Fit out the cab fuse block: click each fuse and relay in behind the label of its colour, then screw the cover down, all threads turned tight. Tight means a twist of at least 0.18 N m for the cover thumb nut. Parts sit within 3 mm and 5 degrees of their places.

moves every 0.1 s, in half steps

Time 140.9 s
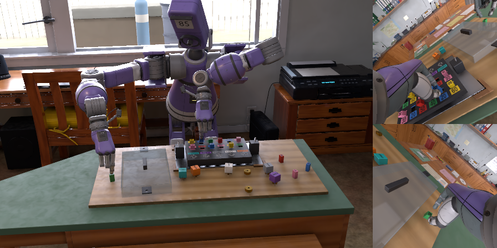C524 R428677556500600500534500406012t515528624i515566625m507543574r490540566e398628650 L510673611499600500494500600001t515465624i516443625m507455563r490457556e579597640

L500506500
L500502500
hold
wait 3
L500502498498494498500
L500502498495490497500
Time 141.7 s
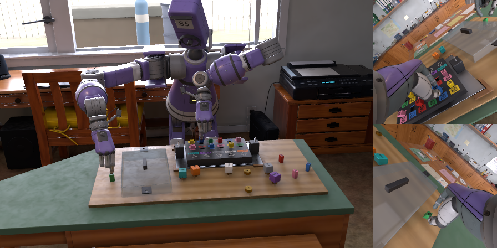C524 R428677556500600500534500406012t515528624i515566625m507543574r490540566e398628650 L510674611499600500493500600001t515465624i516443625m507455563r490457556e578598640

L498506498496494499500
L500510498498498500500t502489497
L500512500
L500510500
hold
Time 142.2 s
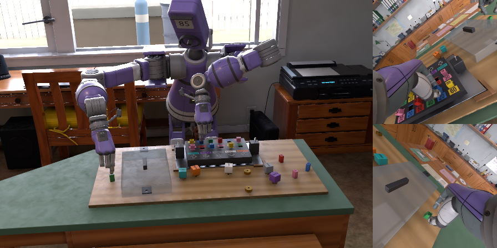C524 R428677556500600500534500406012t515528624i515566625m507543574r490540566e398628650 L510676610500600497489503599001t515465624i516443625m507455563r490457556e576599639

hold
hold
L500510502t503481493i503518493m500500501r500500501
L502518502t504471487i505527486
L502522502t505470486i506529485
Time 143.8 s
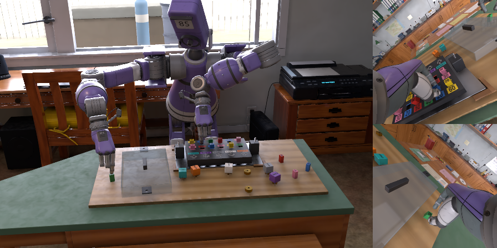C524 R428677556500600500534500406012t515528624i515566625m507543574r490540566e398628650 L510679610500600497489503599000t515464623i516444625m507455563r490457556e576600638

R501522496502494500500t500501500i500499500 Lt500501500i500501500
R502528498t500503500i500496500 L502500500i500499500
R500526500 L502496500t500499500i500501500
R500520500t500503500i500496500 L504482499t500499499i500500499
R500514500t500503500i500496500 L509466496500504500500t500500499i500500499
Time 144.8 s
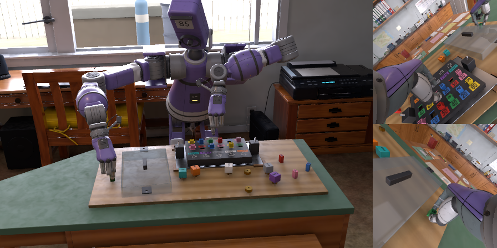C524 R428684556500600501537501407003t515533624i516558626m507543574r490540566e399631649 L524666605500600498514502599013t515473624i515434625m507456568r490459561e599599650

R504464501t500506498i500494497m500500498r500500498 L570492475500536500500m499499504r500501504e575528556
R516436507t501510497i501490496m500500497r500500497 L573498476502538500500m500500502e567530555
R533418511500502502500m500500497 L573502476502538500500m500500502r500500501e556528552
R553416519500504502500t501510497m500500497r500500497 L572506474500538500500m500500502r500500501
R567428525500506500500m500500497r500500497 L570506475500538498500m500500502
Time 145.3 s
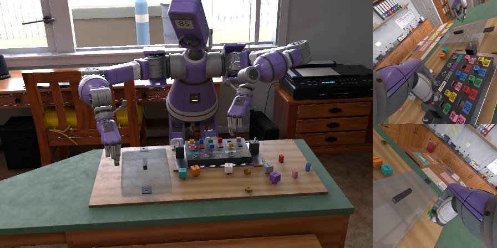C524 R433669558499600500536501407001t515534624i516556625m507544571r490540563e399624649 L541665600499600499544501590013t515473624i515434625m506457572r490460565e616607664

R578440529500506500500m500500497 L572510474500538498500m500500502
R587450533500506500500t501510497m500500497r500501497e512470489 L572512474500538500500e514520516
R593462533500506500500e517470486 L571514477502536500500e512528510
R593470533502508500500m500500497r500501497 L571512477500536498500e511534506
R595478535502508500500 L571518477500538498500
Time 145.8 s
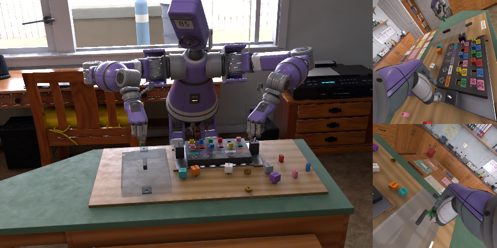C524 R456655566499600500530500405001t515534624i516557625m507544567r490541559e403617646 L561668593499600500572500570013t515473624i515434625m506457574r490460566e621615669

R598484537500508500500m500500497r500501498 L570520475500538498500
R600488538500506498500 L568522475500538498500
R598492537502506498500 L564522476500536498500
R600498538502508500500m500501499r500501499e554474466 L557522480500530498500
R598502537500508500500 L546520484500524498500
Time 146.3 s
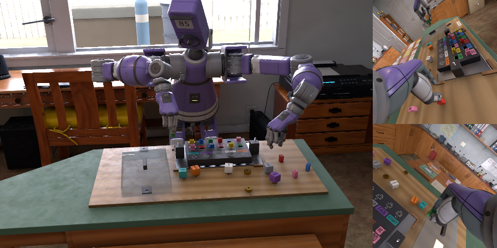C524 R486651577500600501522501403001t515534624i516557625m507544563r490543556e414612638 L580674586500600500592500540013t515473624i515434625m506457574r490460566e619622664

R600504538500508500500 L530518489500516498500
R600508538500508500500 L515514495500508498500
R600512538500506500500e581488467 L507508496500504498500
R598516537500506500500e584486472 L504504499
R596520537500508500500e587492476
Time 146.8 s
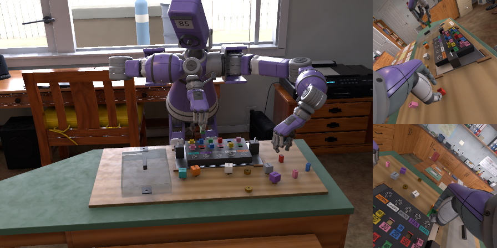C524 R513654588499600500516501401002t515534624i516557625m507545563r490543556e435608629 L585677584501600500595499532013t515473624i515434625m506457574r490460566e617624661

R596524537500508498500e590500479 L502500500500500500500
R596530537500506498500e592508483
R593536535500506500500e596510488
R587544533500506500500e592516493
R580548530500506500500e587520498
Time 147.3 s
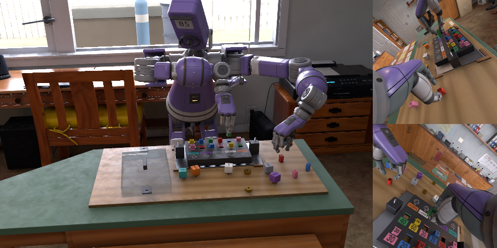C524 R538663598500600501509501400002t515534624i516557625m507545563r490543556e460610625 L585677584501600500595499532013t515473624i515434625m506457574r490460566e617624661

R562550524
R540548516500502500500
R521538510500502498500 L498500500
R507526505
R502512500
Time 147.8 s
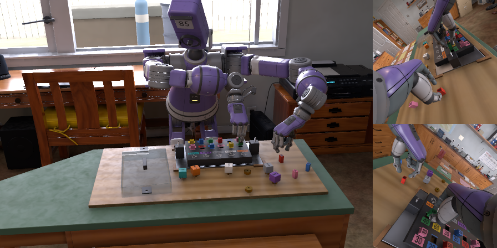C524 R548673602500600501506501400002t515534624i516557625m507545563r490543556e471616625 L585677584501600500595499532013t515473624i515434625m506457574r490460566e617624661

R500506500
hold
hold
hold
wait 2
R498500500500504498500
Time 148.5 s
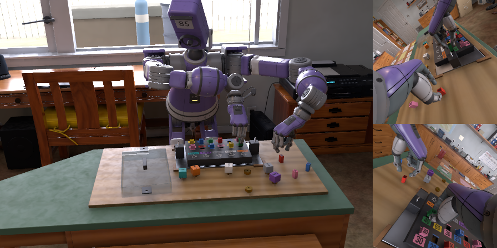C524 R548675602500600501506501400002t515534624i516557625m507545563r490543556e471616625 L585677584501600500595499532013t515473624i515434625m506457574r490460566e617624661

R496502501499508494500
R498504500
R500508500
R500510500
R500510500
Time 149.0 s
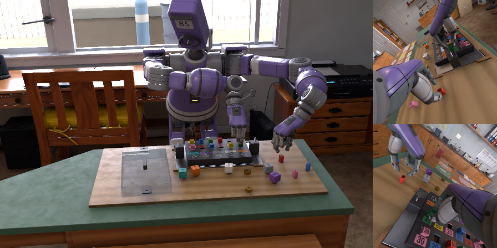C524 R548676602503600500503500400002t515534624i516557625m507545563r490543556e470617624 L585677584501600500595499532013t515473624i515434625m506457574r490460566e617624661

hold
hold
hold
R500510500t503518494i503484494m500500501r500499501
R498516502t504528487i505474487
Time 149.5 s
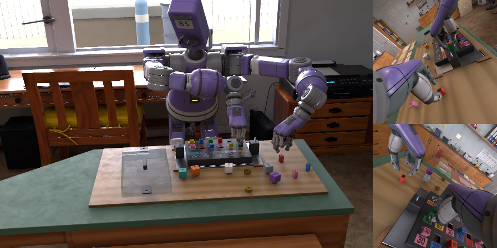C524 R548677602503600500503500400001t515535624i516556625m507545563r490543556e470618624 L585677584501600500595499532013t515473624i515434625m506457574r490460566e617624661

R498522502t505530486i506472486
R500524500i505471485m499500500
R500526502r500501499
R498530502t503528487m500500499e502506500
hold
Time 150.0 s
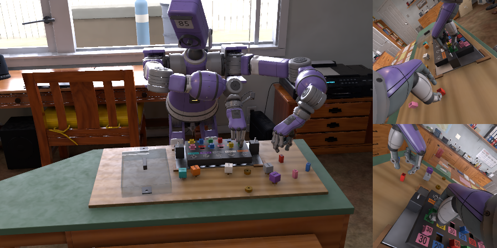C524 R548679602504600499503499400000t516536623i517556625m506545563r490543556e470619624 L585677585501600500595499532013t515473624i515434625m506457574r490460566e617624661

R500522502
R500512500
R502504500
R502502500
hold
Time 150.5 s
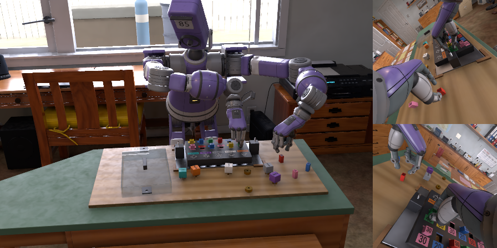C524 R548679602503600500503500400000t515536623i517557625m507545563r490543556e471618624 L585677584501600500595499532013t515473624i515434625m506457574r490460566e617624661

hold
R500500500t501515495i502484494 L500510498500502500500
Rt500499500i500499500 L499522496500502502500t500498500e494500491
Ri500501500 L499528496t500496500i500503500e494502493
R500498500t500499500i500501500 L500526498e497508497
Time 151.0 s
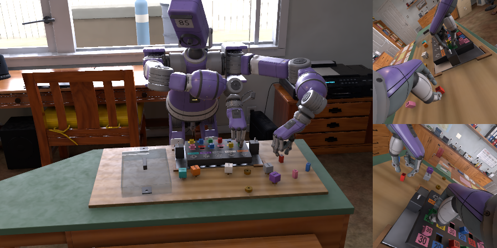C524 R548679602503600500503500400003t515534624i516558626m507545563r490543556e471618624 L585681584500600500595500531011t515471624i515434625m506457574r490460566e616624660

R496484499t500499500i500502500 L500522500t500496500e500510498
R486464493t500498500i500502500 L500514500t500497500i500503500e500506500
R461448478500496500500t500497499i500503499 L500506500t500497500i500503500e500502500
R437444462500494500500t500498500m500500502r500499502 Lt499497500i500503500e500500498
R419452454500492500500i499503500r500499505 Lt499497500i500504500
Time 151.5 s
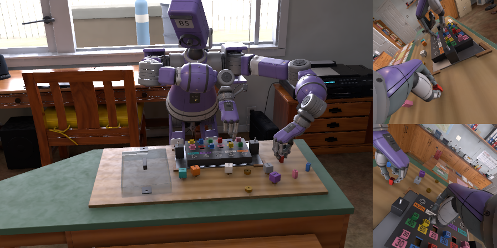C524 R538667596503600500506500400008t515531623i516562625m507545564r490543557e461613624 L585684584500600500595500531003t515466624i516439625m506457574r490460566e616626660

R412462449500490502500t500499501m500499507r500499505 L498496500t499497500
R409470448500490502500m500499504r500499505 L490488502500496500500t500496500i500504500
R404476445500490502500m499499507r500499505 L478478505500490500500t501498499i501502499
R404482445500490502500m499500505r500499504e414500520 L459468509500480500500t501494498i501506498m500500498r500500498
R405486447500492502500m500500505r500499503e425502522 L443464512500470500500t502490496i502510496m500500497r500500497
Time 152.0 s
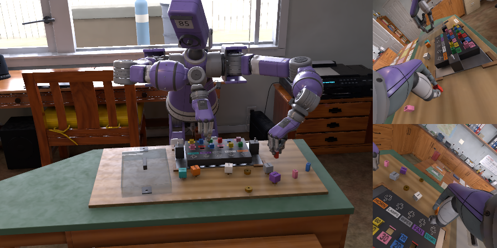C524 R512661581501600500516500401009t515530624i515564625m506543572r490541565e437612627 L579679585500600500591500541001t515464624i516441625m506456573r490460565e618624662

R403488445500492502500m500500502e426504526 L434464516500466500500t501490497m500500497
R403490445500490500500m500500501e430510527 L430466515500464500500t501490497i501510497m500500497r500500497
R403496445500490500500e442512525 L428470515500464500500m500500497r500500497
R407500448500490502500 L428474515500464502500m500500497
R421504455500492502500 L430476515500464502500m500500497r500500497
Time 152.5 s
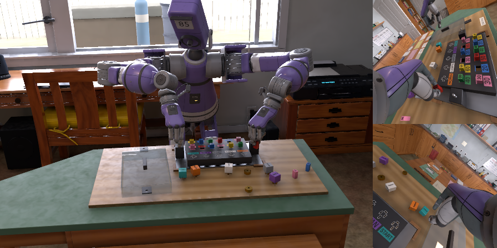C524 R488659568500600501524501403009t515530624i515564625m506543574r490540566e419614634 L561671589500600500575500566000t515464624i516442625m506456569r490460561e619615666

R439508464500494500500 L432478514500464502500e481454490
R458510474498496500500 L430480515500462502500m500500497r500499497e476456483
R475508487 L430482515500462500500e474476475
R491508496 L430486515500464500500m500500497r500499498
L432486514500464502500
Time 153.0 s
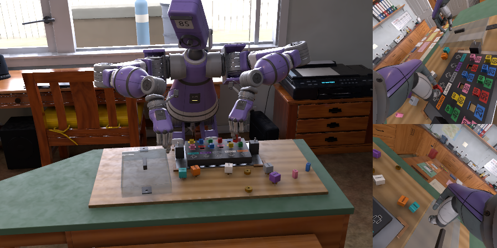C524 R478661562500600500527500404009t515530624i515564625m506543574r490540566e415617636 L540666593500600500545500589000t515464624i516442625m506456565r490459557e612606660

L432488514500464502500
L430492515500464500500m500499498r500499499
L430498515500462500500e429466454
L430502515502462500500e421468453
L432510514500464500500e421480455
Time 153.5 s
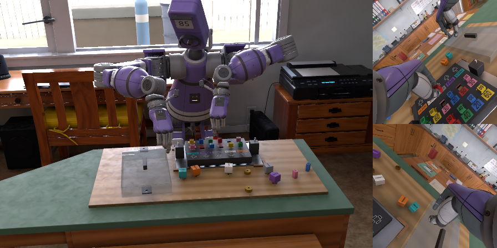C524 R478661562500600500527500404009t515530624i515564625m506543574r490540566e415617636 L521665597500600500513500599001t515464624i516442625m507455563r490458556e596598649

R500500500 L433520514500466500500e417490456
L447532511500474502500e431502463
L463540508500482502500
L480536504500490500500
L492526502500496500500
